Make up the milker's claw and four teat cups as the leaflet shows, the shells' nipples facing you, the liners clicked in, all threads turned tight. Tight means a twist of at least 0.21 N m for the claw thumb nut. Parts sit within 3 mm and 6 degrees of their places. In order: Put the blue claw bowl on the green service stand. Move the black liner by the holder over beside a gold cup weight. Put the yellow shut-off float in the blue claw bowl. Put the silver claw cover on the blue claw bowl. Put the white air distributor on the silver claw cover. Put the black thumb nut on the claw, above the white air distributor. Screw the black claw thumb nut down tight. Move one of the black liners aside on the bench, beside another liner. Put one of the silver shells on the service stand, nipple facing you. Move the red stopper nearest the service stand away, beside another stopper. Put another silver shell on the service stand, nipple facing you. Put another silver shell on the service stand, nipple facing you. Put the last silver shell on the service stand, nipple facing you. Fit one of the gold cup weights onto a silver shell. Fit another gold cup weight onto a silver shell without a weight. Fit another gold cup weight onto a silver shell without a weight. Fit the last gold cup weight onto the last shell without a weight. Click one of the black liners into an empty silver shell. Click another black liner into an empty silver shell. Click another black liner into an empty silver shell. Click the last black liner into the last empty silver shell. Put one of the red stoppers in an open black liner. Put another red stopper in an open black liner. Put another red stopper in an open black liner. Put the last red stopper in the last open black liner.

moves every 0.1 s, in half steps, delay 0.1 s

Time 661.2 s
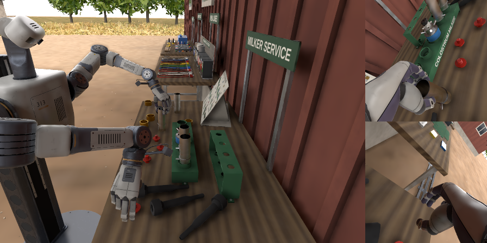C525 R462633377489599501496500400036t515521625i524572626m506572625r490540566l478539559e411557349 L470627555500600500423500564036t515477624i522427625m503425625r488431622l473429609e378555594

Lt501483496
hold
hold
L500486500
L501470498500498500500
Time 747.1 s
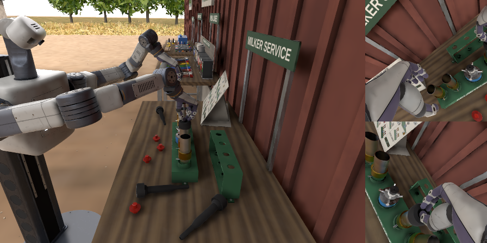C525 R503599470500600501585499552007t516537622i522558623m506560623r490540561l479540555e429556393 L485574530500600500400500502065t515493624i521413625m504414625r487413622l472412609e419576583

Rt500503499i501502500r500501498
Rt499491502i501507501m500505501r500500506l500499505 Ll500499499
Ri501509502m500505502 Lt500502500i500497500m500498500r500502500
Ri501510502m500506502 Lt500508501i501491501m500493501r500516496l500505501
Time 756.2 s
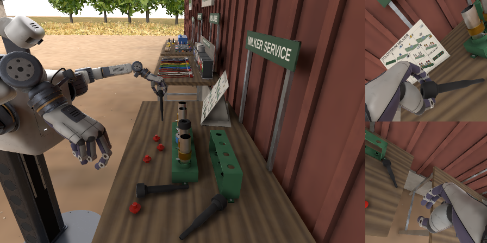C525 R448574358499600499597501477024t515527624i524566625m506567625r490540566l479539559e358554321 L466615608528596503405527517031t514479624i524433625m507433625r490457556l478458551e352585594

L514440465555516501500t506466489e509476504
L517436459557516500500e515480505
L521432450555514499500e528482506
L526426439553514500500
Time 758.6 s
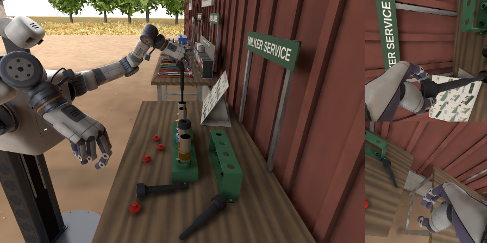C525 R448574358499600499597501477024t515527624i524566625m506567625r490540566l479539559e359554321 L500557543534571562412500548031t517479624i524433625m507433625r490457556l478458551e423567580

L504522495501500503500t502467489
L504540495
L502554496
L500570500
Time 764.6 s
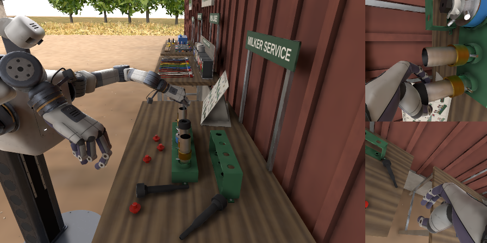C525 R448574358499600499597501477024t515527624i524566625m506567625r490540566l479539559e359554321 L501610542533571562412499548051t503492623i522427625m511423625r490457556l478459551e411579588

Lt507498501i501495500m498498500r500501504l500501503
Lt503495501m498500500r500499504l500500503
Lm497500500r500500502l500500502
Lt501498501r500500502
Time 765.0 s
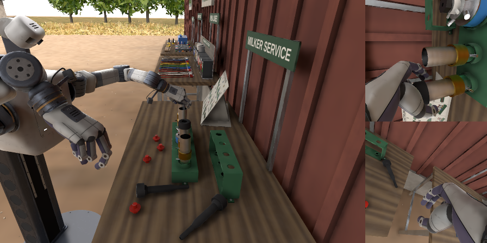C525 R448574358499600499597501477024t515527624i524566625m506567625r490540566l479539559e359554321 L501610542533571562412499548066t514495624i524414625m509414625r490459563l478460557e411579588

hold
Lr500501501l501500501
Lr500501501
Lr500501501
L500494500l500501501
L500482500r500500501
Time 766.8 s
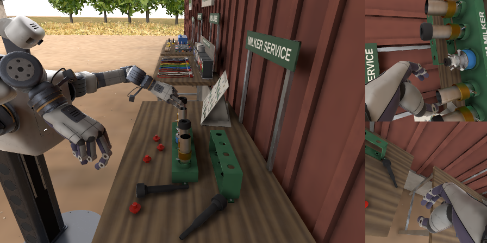C525 R448574358499600499597501477024t515527624i524566625m506567625r490540566l479539559e359554321 L489598508554567551431501572066t515494625i524413625m506413625r490460566l479461560e423579580

L462524396502526496500
L462526396502526496500
L463524395502528496500
L464524397502528496500e552516431
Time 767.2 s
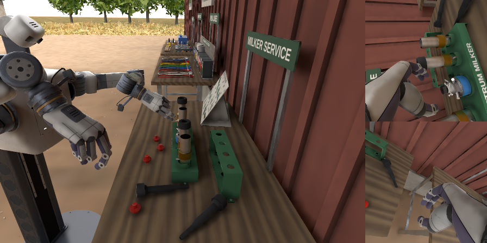C525 R448574358499600499597501477024t515527624i524566625m506567625r490540566l479539559e358553320 L482603486565564541445501584066t515494625i524413625m506413625r490460566l479461560e434582570

L464522397502526496500e552516431
L464522397503526495500e549518423
L464526397504526497500e544522419
L465532400504524497500e539524417
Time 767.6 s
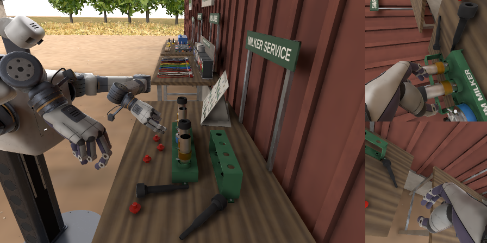C525 R448574358499600499597501477024t515527624i524566625m506567625r490540566l479539559e359554321 L475607464573561529462501593066t515494625i524413625m506413625r490460566l479461560e445585555

L465538400501518498500e536526409
L466544403501514498500
L467550405501510498500
L468558408501506498500
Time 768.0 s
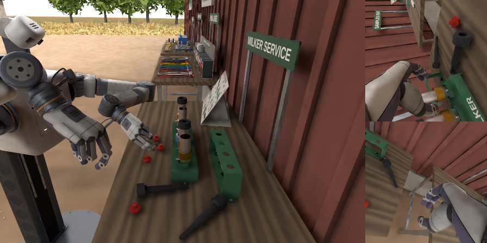C525 R448574358499600499597501477024t515527624i524566625m506567625r490540566l479539559e359554321 L468615444577560521474500596066t515494625i524413625m506413625r490460566l479461560e452591537

L470562409500504500500
L472562410e499540402
L474564419e493536415
L478566434e489536433
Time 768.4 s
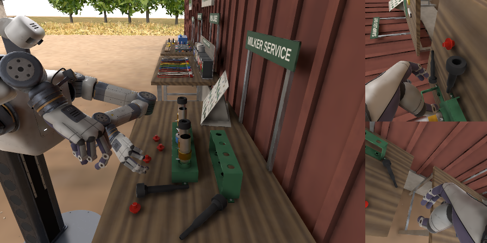C525 R448574358499600499597501477024t515527624i524566625m506567625r490540566l479539559e359554321 L462628425578560520476500597066t515494625i524413625m506413625r490460566l479461560e454600517

L484560457
L493546481
L498528495
hold
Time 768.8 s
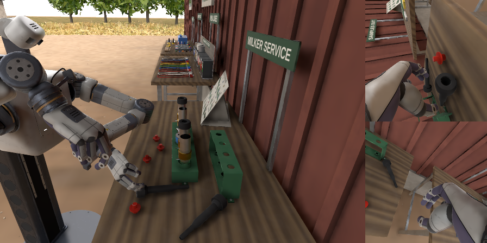C525 R448574358499600499597501477024t515527624i524566625m506567625r490540566l479539559e359554321 L460639418578560520476500597066t515494625i524413625m506413625r490460566l479461560e452606507

hold
hold
L501512498
L502526496499500497500
L502538496
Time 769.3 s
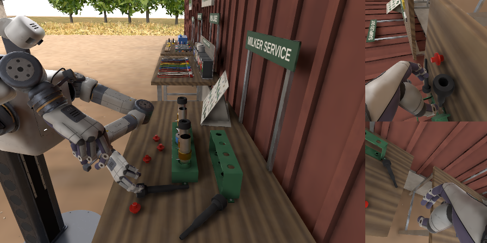C525 R448574358499600499597501477024t515527624i524566625m506567625r490540566l479539559e359554321 L460640417578560519476500597066t515494625i524413625m506413625r490460566l479461560e451607507

L501544498
L500538500
L500528500e496506500
L500516500
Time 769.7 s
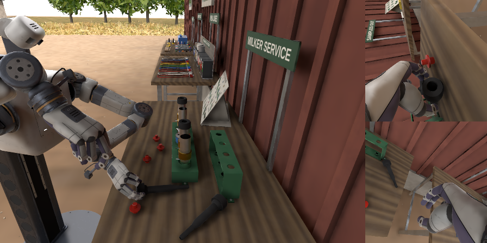C525 R448574358499600499597501477024t515527624i524566625m506567625r490540566l479539559e359554321 L460648417579559519476500597066t515494625i524413625m506413625r490460566l479461560e450612507

hold
hold
Lt500496500i500506500m500505500
hold
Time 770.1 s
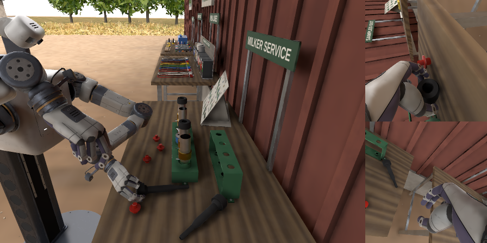C525 R448574358499600499597501477024t515527624i524566625m506567625r490540566l479539559e358554320 L460650417579559519476500597066t515494625i524413625m506413625r490460566l479461560e449612507

Lt500496500i500506500m500505500
Lt500496500i500505500m500505500
Lt500496500i500505500m500505500
Lt500496500i500505500m500505500
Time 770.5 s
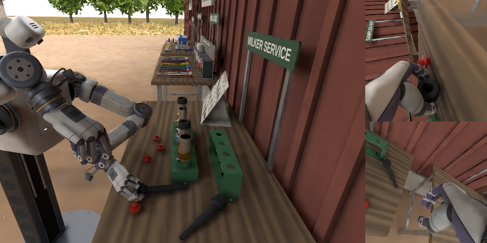C525 R448574358499600499597501477024t515527624i524566625m506567625r490540566l479539559e358554320 L460650417579559519476500597055t515489625i524420625m506419625r490460566l479461560e449612507

Lt500496500i500501500m500505500
Lt500501500i500499500m500505500
Lt500495500i500503500m500502500
Lt501481497i499509499m500508498r500500498l500499498
Lt502468493i499515498m500513496r500500497l501500497
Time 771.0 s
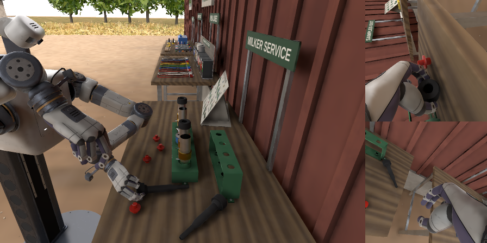C525 R448574358499600499597501477024t515527624i524566625m506567625r490540566l479539559e358554320 L460650417579559519476500597050t515488625i524423625m506424626r490460566l479461560e449612507

Lt503465491i498516497m499516495l501499497
Lt503465490i498519496m499518494r500500497l501499497
Li498520496m499519494r500500497
Lt502468491i499519495l500500498
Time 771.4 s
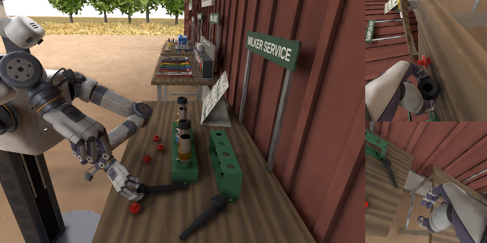C525 R448574358499600499597501477024t515527624i524566625m506567625r490540566l479539559e358554320 L460650417579559519476500597041t516481624i523425625m506426625r490460563l479460556e449612507

Lr500500497l500500498
hold
Li498515497m500514495r500499497l500499498
L500492500
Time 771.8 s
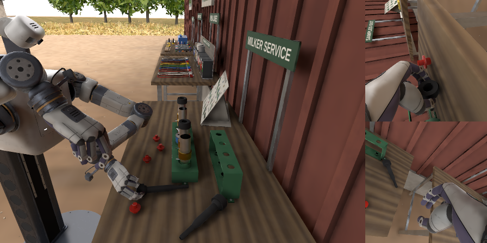C525 R448574358499600499597501477024t515527624i524566625m506567625r490540566l479539559e358554320 L460650417578559519476500597034t515479624i524430624m506430625r490460559l479460554e449612507

L500480500
L500458500i499514496r499499498l500499498
L500432500498498504500
L500412500492492512500
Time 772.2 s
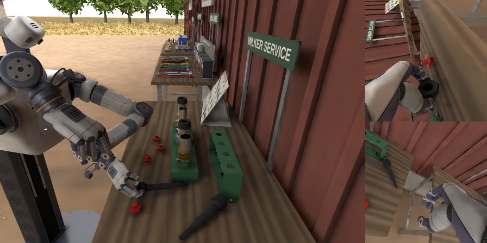C525 R448574358499600499597501477024t515527624i524566625m506567625r490540566l479539559e358554320 L460646417578559519476500597032t515478624i523430625m507431625r490459557l479459552e450610507

L502404501479484526500t502472491r500498499e513472501
L504406502472480537500e509478504
L506408501467476542500e507482503
L506410501467476542500e503492499
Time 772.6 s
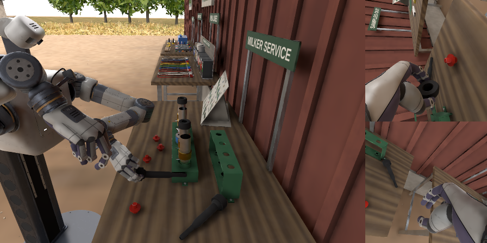C525 R448574358499600500597501477024t515527624i524566625m506567625r490540566l479539559e358554321 L460628417566573518467507594032t515478624i523431625m507431624r490457556l478458551e452605507

L505410503467476542500e503490495
L507412503467476542500e507480499
L507412503467476542500e512464503
L507412503467474542500e511466501
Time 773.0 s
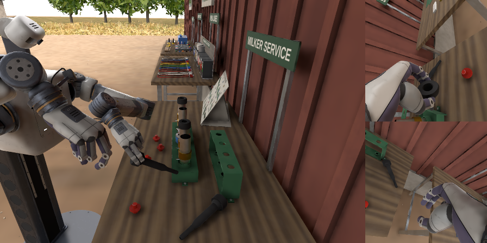C525 R448574358499600499597501477024t515527624i524566625m506567625r490540566l479539559e358554321 L460611417539592507448516584032t515477624i523431625m507431624r490457556l478458551e453602507

L506414505468476540500e510466507
L506416505468476540500e510464511
L508416506468476540500
L508416511467476542500
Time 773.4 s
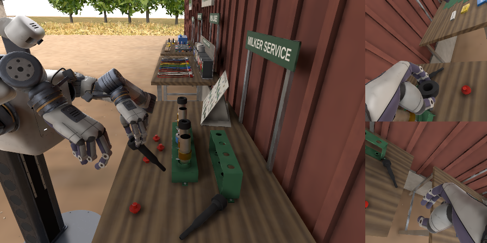C525 R448574358499600499597501477024t515527624i524566625m506567625r490540566l479539559e358554320 L460594417511599489430516569032t515477624i523431625m507431624r490457556l478458551e455595508

L511414518467476542500
L517418539469478538500
L526424563472480536500e504486548
L535438585479484526500e503478579
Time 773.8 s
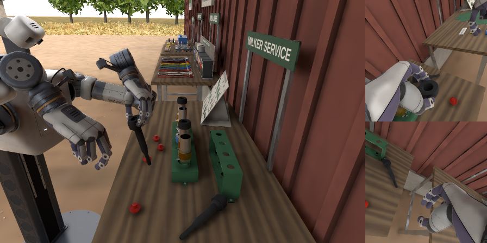C525 R448574358499600500597501477024t515527624i524566625m506567625r490540566l479539559e358554320 L462576420486593466416507554032t515477624i523431625m507431624r490457556l478458551e456593509

L540454598489492515500e499480583
L540470603495498506500
L540478604
L541482605e482486591
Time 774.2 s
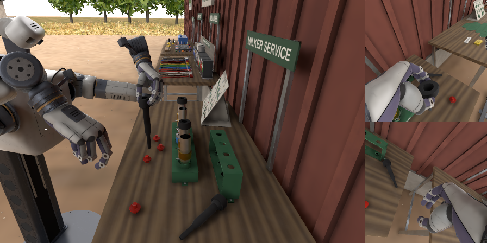C525 R448574358499600499597501477024t515527624i524566625m506567625r490540566l479539559e358554321 L469566439477587455412501547032t514477624i523431625m507431624r490457556l478458551e456590524

L543482606e478478595
L542480608e476486579
L541480607e477492564
L541482605e476496555
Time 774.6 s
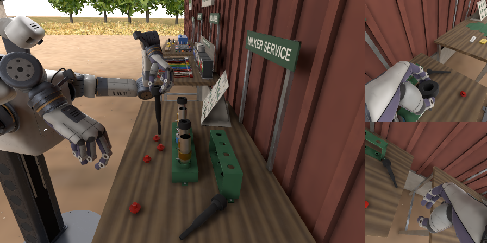C525 R448574358499600500597501477024t515527624i524566625m506567625r490540566l479539559e358554320 L477562461477586455412501547032t514477624i523431625m507431624r490457556l478458551e451587542

L541482605
L541482607e474480556
L542482608e469472561
L542480608t504472491e472474551
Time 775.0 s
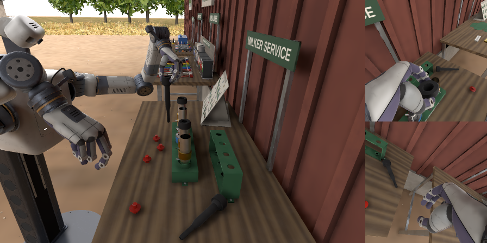C525 R448574358499600500597501477024t515527624i524566625m506567625r490540566l479539559e358554320 L485558482477586455412501548032t514477624i523431625m507431624r490457556l478458551e446585553

L541480605
L541482605
L541480605e479464532
L538488599e482462529
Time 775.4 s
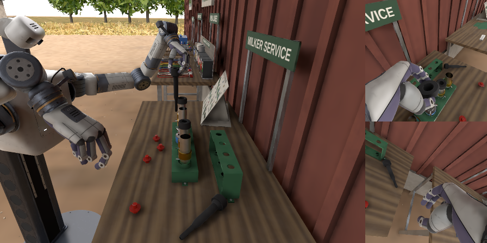C525 R448574358499600499597501477024t515527624i524566625m506567625r490540566l479539559e358554321 L494555504477586455412501548031t515477624i523431625m507431624r490457556l478458551e442580561

L535500591
L525516565
L515526534
L505524509
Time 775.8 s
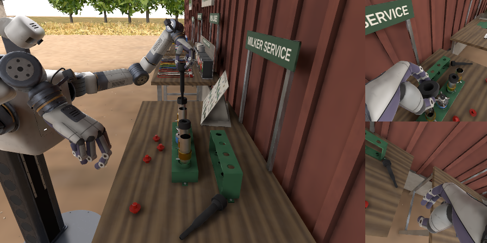C525 R448574358499600499597501477024t515527624i524566625m506567625r490540566l479539559e358554321 L501554522477586455412501548031t515477624i523431625m507431624r490457556l478458551e439575565

L500512500
hold
hold
L500500500
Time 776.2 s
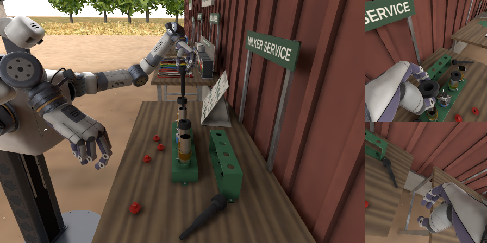C525 R448574358499600499597501477024t515527624i524566625m506567625r490540566l479539559e358554321 L501557523477587455412501547031t515477624i523431625m507431624r490457556l478458551e438577566

L500502500
L504508497499498502500
L505516494498498504500
L505528494498500504500
L504538497
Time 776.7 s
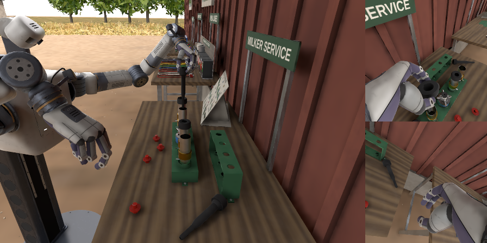C525 R448574358499600499597501477024t515527624i524566625m506567625r490540566l479539559e358554321 L502560523476586455412500547031t515477624i523431625m507431624r490457556l478458551e438578566

L502552501
L500564500
L498574499
L500578500
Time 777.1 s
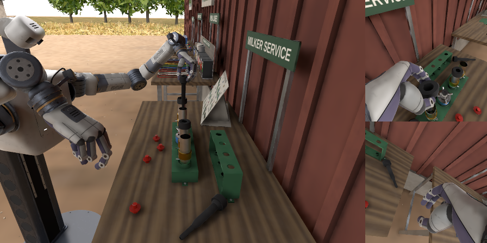C525 R448574358499600499597501477024t515527624i524566625m506567625r490540566l479539559e358554321 L502571522476586455412500547031t515477624i523431625m507431624r490457556l478458551e435584569

L500578500
L500576500
L500570500e471524520
L500562500
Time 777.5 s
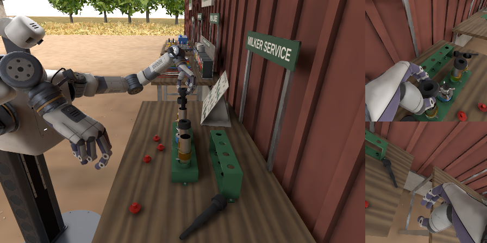C525 R448574358499600500597501477024t515527624i524566625m506567625r490540566l479539559e358554321 L502587522476586454412500547031t515477624i523431625m507431624r490457556l478458551e429592573

L500552500
L500540500
L500532500
L500532500
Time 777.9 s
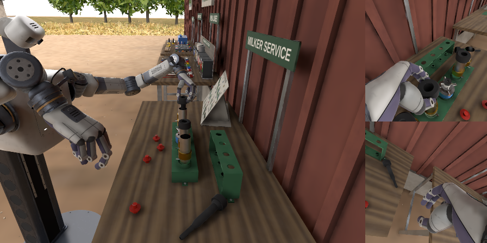C525 R448574358499600500597501477024t515527624i524566625m506567625r490540566l479539559e358554320 L502597522476586454412500547034t515479624i524430625m507430625r490457556l478458551e425596576

L500532500
L499532502
L500528500
L500522500
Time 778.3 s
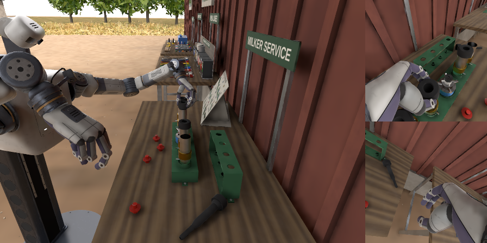C525 R448574358499600499597501477024t515527624i524566625m506567625r490540566l479539559e358554320 L502603522476586455412500547038t516481624i524429625m506429625r490457556l478458551e423598577

L500514500
L500508500
hold
hold
L501510498t505452480i497522493m499522491
